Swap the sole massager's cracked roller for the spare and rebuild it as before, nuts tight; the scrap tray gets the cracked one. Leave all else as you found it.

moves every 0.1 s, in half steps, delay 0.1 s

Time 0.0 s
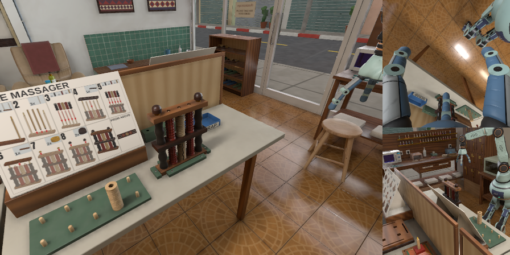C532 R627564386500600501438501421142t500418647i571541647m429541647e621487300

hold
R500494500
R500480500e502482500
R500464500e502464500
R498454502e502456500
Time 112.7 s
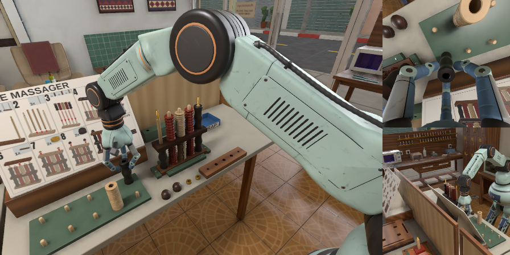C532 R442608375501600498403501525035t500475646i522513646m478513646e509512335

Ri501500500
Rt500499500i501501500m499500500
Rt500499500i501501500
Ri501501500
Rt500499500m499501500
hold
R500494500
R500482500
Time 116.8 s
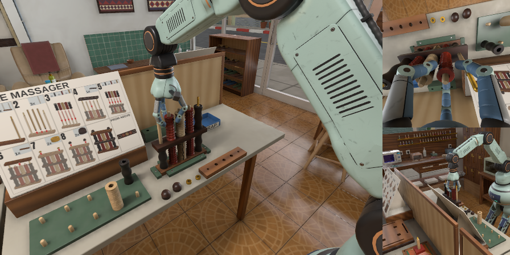C532 R479578398500600500400500505041t500472646i524514646m475515646e534490337

Rt500505500i496498500m504498500
Rt500505500i496498500m504498500
Rt500501500i496498500m504498500
Rt500501500i499500500m500499500
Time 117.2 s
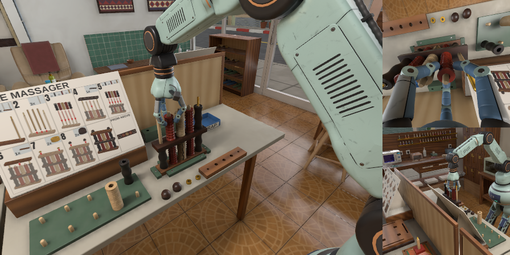C532 R479578398500600500400500505031t500477647i521512646m479512647e534490337

Rt500506497i494497497m506496497
Rt500511495i488494494m512493494
Rt500514494i485491492m516491492
hold
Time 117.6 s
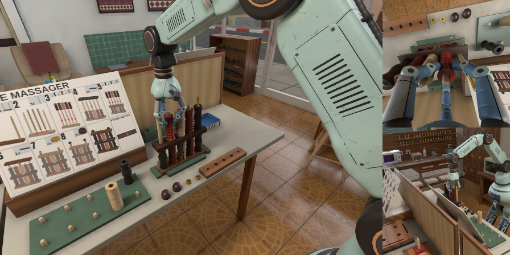C532 R479579398500600500400500505028t500479646i519511645m481512646e534490337

R500500500i486492493
Rt500512495
hold
R500498500
R500488500
R500474500
R500454500
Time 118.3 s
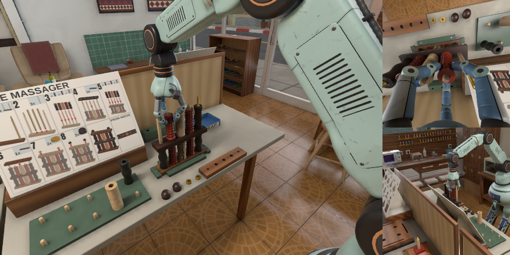C532 R479577398500600500400500505028t500479646i519511645m481512646e534490336

R500434500
R498418500
R498406500
R500402500
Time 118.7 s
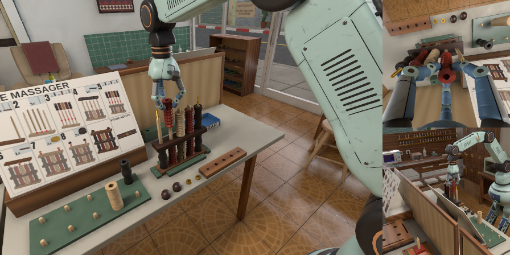C532 R479562398500600500400500505028t500479646i519511645m481512646e536488334

R498406498
R491418493
R478432487
R458466474
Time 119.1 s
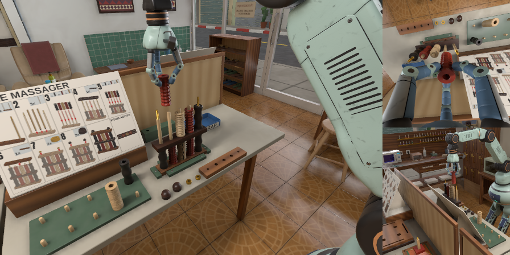C532 R478542397500600500400500505028t500479646i519511645m481512646e537487333

R437496459
R422528449
R413548444
R413562444
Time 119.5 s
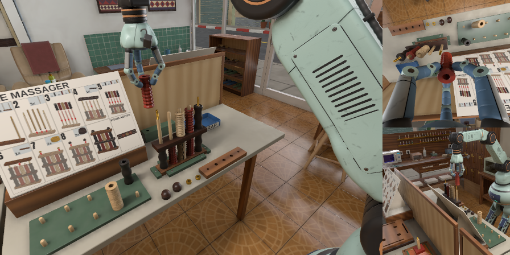C532 R464543388501600500400501505028t500479646i519511645m481512646e530490332

R417566446
R419572447
R424578451
R428584454
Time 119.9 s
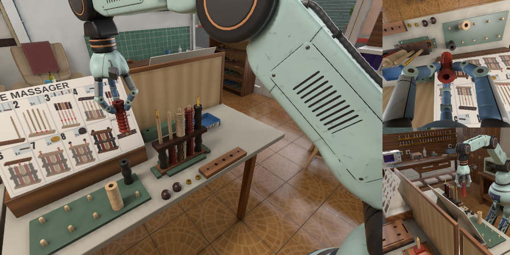C532 R444560375501600500400501505028t500479646i519511645m481512646e517499329

R435590457
R444600462
R455602470502502502500
R466608479
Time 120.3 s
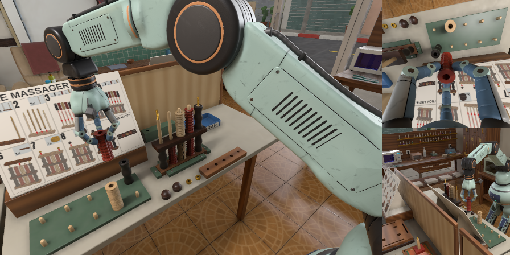C532 R431581367501600500400501505028t500479646i519511645m481512646e507508328

R480604485
R491582495
R498554500
R502528500m515490492
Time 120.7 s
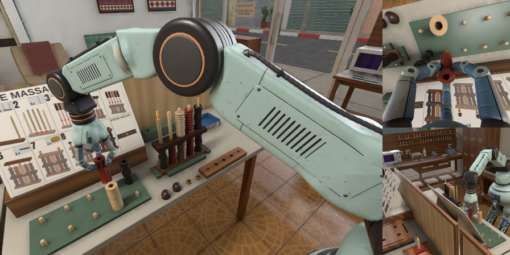C532 R428599365501600500400501506028t500479646i519511645m481512646e503515328

R502510500
hold
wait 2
R500500500
R500504500
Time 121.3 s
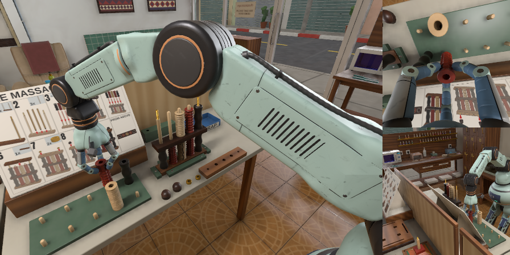C532 R428601365500600500400500506028t500479646i519511645m481511646e503515329

R502510498
R502512498
R500510500
R500510500
